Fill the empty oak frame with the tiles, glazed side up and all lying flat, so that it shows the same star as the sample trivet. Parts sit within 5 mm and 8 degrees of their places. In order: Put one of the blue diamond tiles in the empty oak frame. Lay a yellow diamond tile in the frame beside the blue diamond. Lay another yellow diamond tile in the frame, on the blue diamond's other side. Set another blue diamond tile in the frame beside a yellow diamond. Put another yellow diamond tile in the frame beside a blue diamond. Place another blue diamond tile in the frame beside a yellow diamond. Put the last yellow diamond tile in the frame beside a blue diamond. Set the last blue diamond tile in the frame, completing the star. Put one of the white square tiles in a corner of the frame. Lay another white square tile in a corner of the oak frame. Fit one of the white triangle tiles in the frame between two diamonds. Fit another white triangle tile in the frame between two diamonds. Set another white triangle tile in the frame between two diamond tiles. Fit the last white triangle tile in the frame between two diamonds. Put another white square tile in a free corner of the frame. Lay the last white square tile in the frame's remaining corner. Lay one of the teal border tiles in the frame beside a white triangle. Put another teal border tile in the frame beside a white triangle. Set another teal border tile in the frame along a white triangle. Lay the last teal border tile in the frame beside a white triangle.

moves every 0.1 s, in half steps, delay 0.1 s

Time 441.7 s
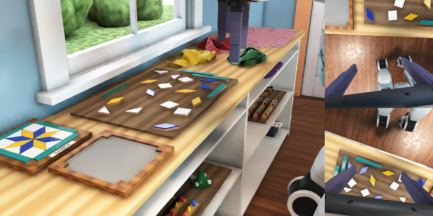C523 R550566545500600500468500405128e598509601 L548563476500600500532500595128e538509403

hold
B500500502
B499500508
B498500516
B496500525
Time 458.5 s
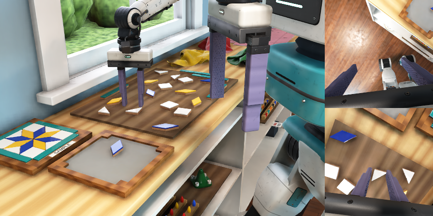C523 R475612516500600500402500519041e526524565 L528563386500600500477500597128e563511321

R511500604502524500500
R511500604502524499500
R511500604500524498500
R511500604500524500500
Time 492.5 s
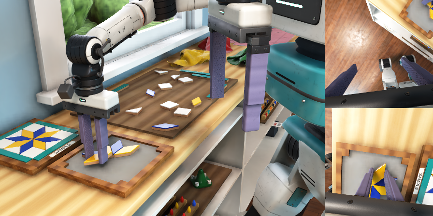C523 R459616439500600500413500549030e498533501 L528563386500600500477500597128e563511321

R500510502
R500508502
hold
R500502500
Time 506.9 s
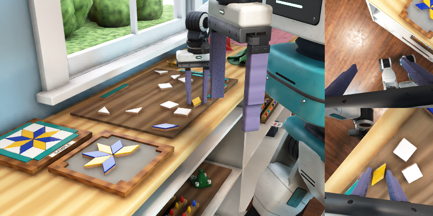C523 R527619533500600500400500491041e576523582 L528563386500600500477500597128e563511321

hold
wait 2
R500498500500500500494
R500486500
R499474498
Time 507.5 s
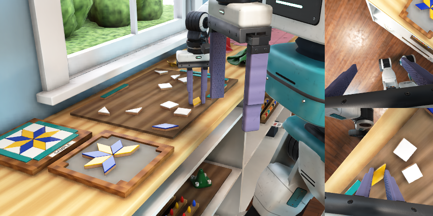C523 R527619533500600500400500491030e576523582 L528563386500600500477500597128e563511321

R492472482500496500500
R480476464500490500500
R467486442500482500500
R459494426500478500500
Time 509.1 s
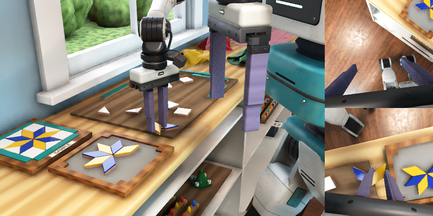C523 R493612471500600500425500434030e507527542 L528563386500600500477500597128e563511321

R451500407500472500500
R450498409498474501500e473498409
R455502417498476501500
R460504428498480501500
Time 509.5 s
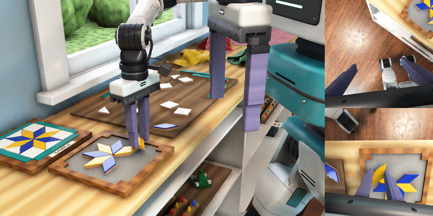C523 R482612450501600501440501420030e499528521 L528563386500600500477500597128e563511321

R472510448500484502500
R482512467500490502500
R491508485
R497502497
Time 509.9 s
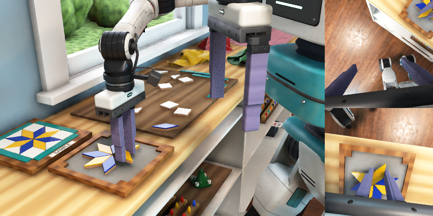C523 R476614438501600501451501413030e498530508 L528563386500600500477500597128e563511321

hold
hold
R500502500
R500506500
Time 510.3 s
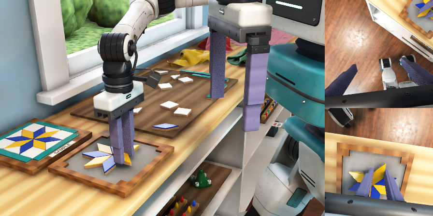C523 R475615438500600500451500413030e498530507 L528563386500600500477500597128e563511321

R500510500
R500512502
R500512502
R500510502
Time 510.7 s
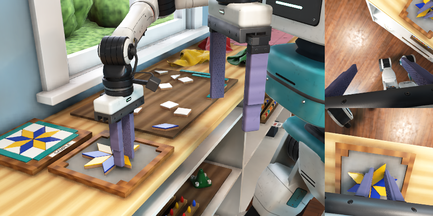C523 R475617438500600500451500413030e498531507 L528563386500600500477500597128e563511321

R500506500
R500504500
hold
hold
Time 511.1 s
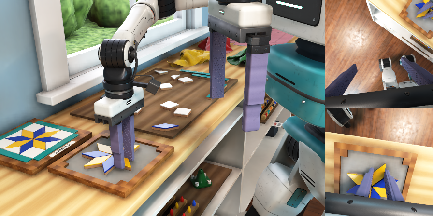C523 R475618438500600500451500413030e498532507 L528563386500600500477500597128e563511321

hold
R500500500500498500510
R500500500500498500506
R500500500500500500500
hold
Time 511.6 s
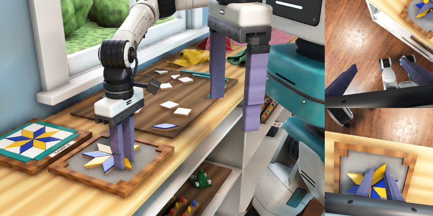C523 R475618438500600500451500413030e498532507 L528563386500600500477500597128e563511321

hold
hold
R500494500
R500486500
R504476507
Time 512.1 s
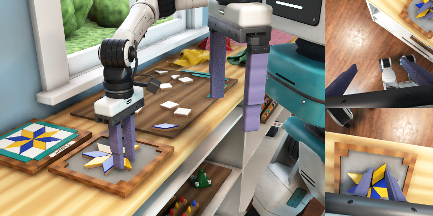C523 R475617438500600500451500413036e498532507 L528563386500600500477500597128e563511321

R511472523500498500500
R520474542500496500500
R530484561500496500500
R537494573500496500500
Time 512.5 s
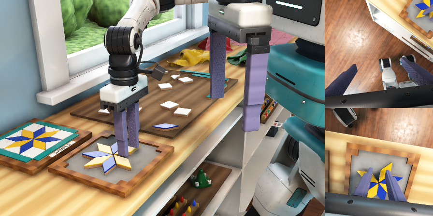C523 R479612444500600500453500412036e498529514 L528563386500600500477500597128e563511321

R540498580500494498500
R541500582500494498500
R541500582500494498500
R541500582502494499500
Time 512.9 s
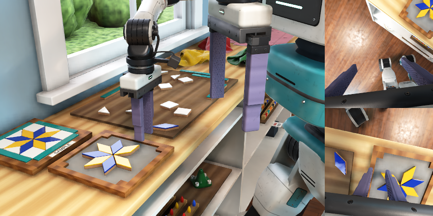C523 R487611462500600499457499410036e502527532 L528563386500600500477500597128e563511321

R541500582502494499500
R540504578500494498500
R536506571500494500500e546492565
R529512557
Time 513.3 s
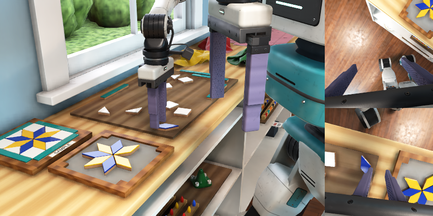C523 R496612480500600499461499408036e512526549 L528563386500600500477500597128e563511321

R519516540502496499500
R511516523
hold
R502502500500500500500
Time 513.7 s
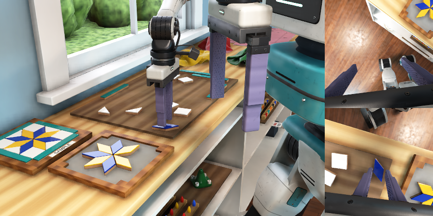C523 R500615487500600500463500407036e518526557 L528563386500600500477500597128e563510321

hold
R500500500
R500504500
R500514500
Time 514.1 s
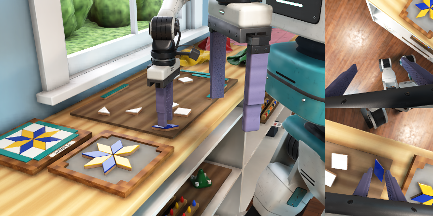C523 R500615487500600500463500407036e518526557 L528563386500600500477500597128e563510321

R500518500
R500514500
R500508500
R500504500
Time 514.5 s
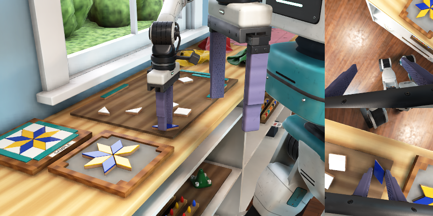C523 R500618487500600500463500407036e518528557 L528563386500600500477500597128e563510321

hold
hold
R500500500500500500489
hold
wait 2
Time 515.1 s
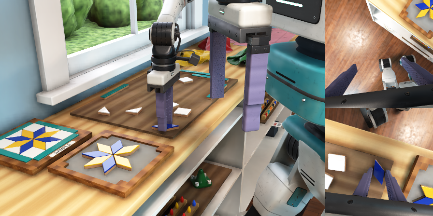C523 R500618487500600500463500407030e517528557 L528563386500600500477500597128e563510321

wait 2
R500492500500502500494
R500480500
R496472491
R487472476
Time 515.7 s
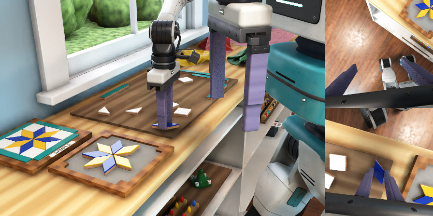C523 R500616487500600500462500407030e518527557 L528563386500600500477500597128e563510321

R476480457500504500500
R466490438500506500500
R461498424500506500500
R459500418500508500500
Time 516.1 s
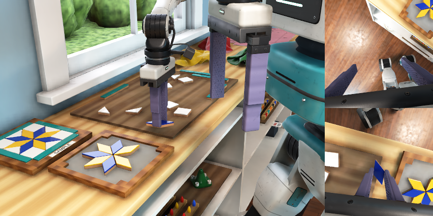C523 R495612478500600500460500408030e511526549 L528563386500600500477500597128e563510321

R455500415500508502500e458500419
R455500415498506501500e464500415
R459500418498506501500
R463502425500506502500
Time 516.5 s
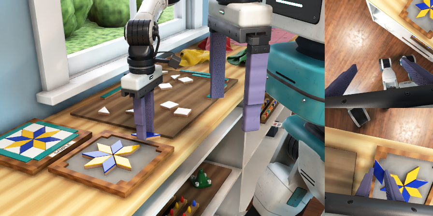C523 R486612460500600500455501411030e502527531 L528563386500600500477500597128e563511321

R469508441500506502500
R479512460
R487510478498502501500
hold
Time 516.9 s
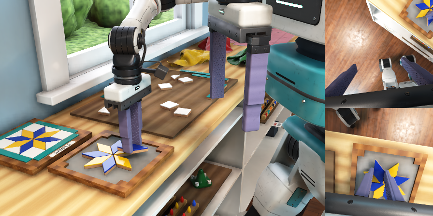C523 R479614447500600500452500412030e498529517 L528563386500600500477500597128e563511321

hold
R500500500
hold
R500502500
R500504500
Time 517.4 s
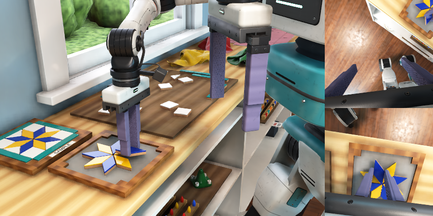C523 R478614445500600500451499413030e498529516 L528563386500600500477500597128e563511321

R500506500
R500508500
R498510501
R496508501
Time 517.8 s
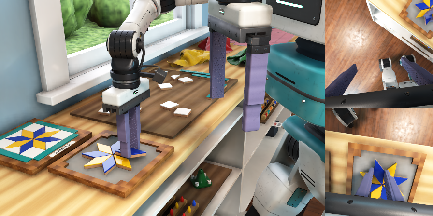C523 R478615446500600500451500413030e498530516 L528563386500600500477500597128e563511321

R496506501
R498502500
hold
hold
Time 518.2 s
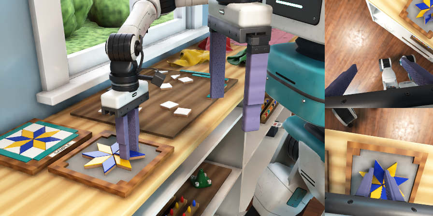C523 R478617446500600500451500413030e498531516 L528563386500600500477500597128e563511321

R500500500500500500510
R500500500500500500506
hold
hold
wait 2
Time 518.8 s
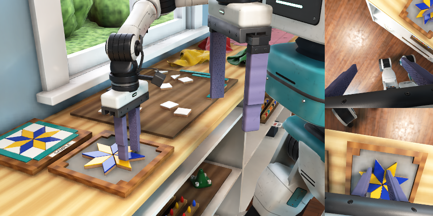C523 R478617446500600500451499413036e498531516 L528563386500600500477500597128e563511321

hold
R500494500
R501488502500500500518
R510478519
R519474538500498500500
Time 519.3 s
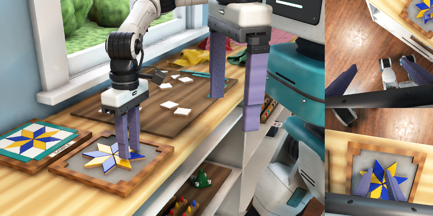C523 R478615446500600500451500413036e498530516 L528563386500600500477500597128e563511321

R530480561500496500500
R542492579500496498500
R548498590500496498500
R550500595502494499500
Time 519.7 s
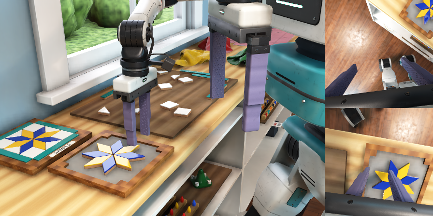C523 R484611458499600499453499412054e502527530 L528563386500600500477500597128e563511321

R550500595502494499500
R552500596500494498500
R552500597e566490589
R550502597500496498500
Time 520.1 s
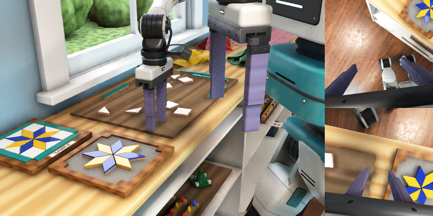C523 R495611479500600499457499410054e513526551 L528563386500600500477500597128e563511321

R550502595502494500500
R552502596502494499500
R546504588502496499500
R539508576500496498500
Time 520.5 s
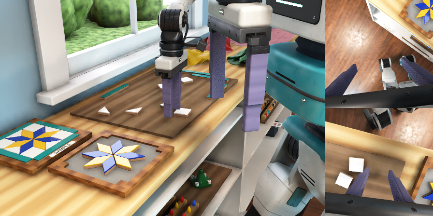C523 R507611500499600499461499408054e532525569 L528563386500600500477500597128e563511321

R530514555500496498500
R520518536
R510512517
hold
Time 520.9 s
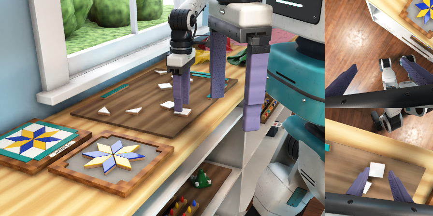C523 R514614513500600499463499407054e547525577 L528563386500600500477500597128e563511321

hold
R498510501
R498518501
R500518500
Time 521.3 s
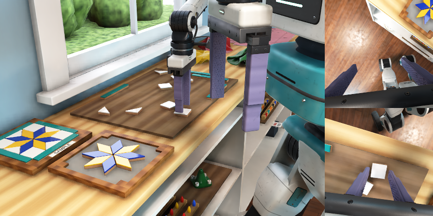C523 R514616514500600500463500407054e547525577 L528563386500600500477500597128e563510321

R500512500
hold
hold
R500500500500500500484
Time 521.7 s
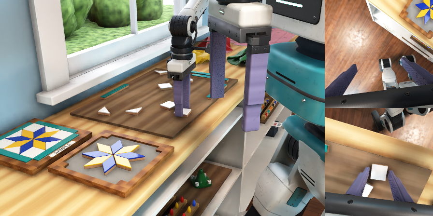C523 R514618514500600500463500407054e546526577 L528563386500600500477500597128e563510321

hold
hold
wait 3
R500498500
R500486500
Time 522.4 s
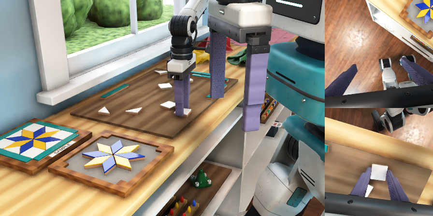C523 R514618514500600500463500407043e546526577 L528563386500600500477500597128e563510321

R499474496
R492472482
R486474466500502500500
R474484446500504500500
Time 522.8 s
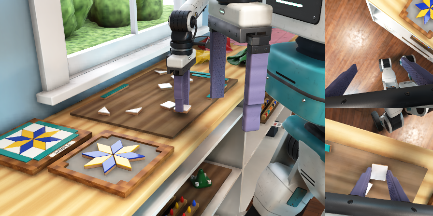C523 R513614512500600500463500407043e546525577 L528563386500600500477500597128e563510321

R468496430500504500500
R465500419500504500500e406500439
R462500414500506500500e409494434
R460500414500506502500
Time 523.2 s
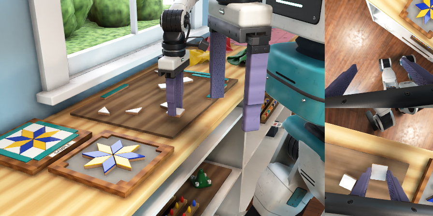C523 R507612498500600500460501408043e529526567 L528563386500600500477500597128e563510321

R462500412498504501500
R460500412498504501500
R462500412498506500500
R460498412500506500500
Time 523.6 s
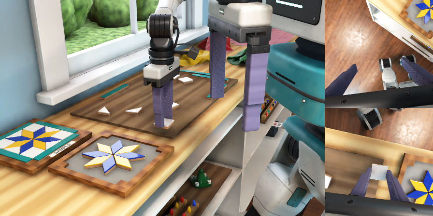C523 R498612479500600500456500410043e512526550 L528563386500600500477500597128e563511321

R461500416500506502500
R464502423
R469506433498504501500e475500434
R478508449e484504449
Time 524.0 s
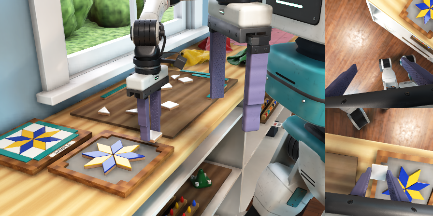C523 R490612460500600501453501412043e502528532 L528563386500600500477500597128e563511321

R485510468e491504469
R493508486e496506483
Re499504496
hold
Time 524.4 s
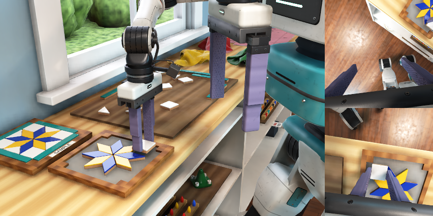C523 R486614452500600500451500413043e500528524 L528563386500600500477500597128e563511321

hold
R500502500
R500506502
R500508502
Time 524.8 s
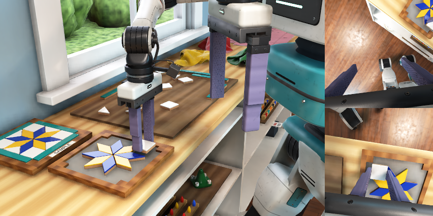C523 R486614452500600500452500413043e500529524 L528563386500600500477500597128e563511321

R500508500
R498508500
R496508499
hold
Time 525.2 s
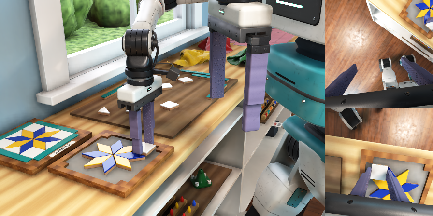C523 R486616452500600500451500413043e500529524 L528563386500600500477500597128e563511321

hold
hold
R500500500500500500510
R500500500500500500506
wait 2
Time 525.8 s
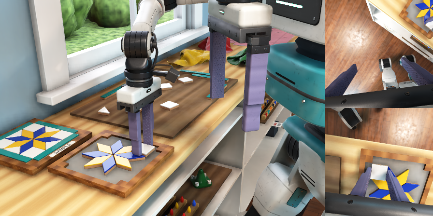C523 R486617452500600500452500413043e500530524 L528563386500600500477500597128e563511321

hold
hold
R500496500
R500490500
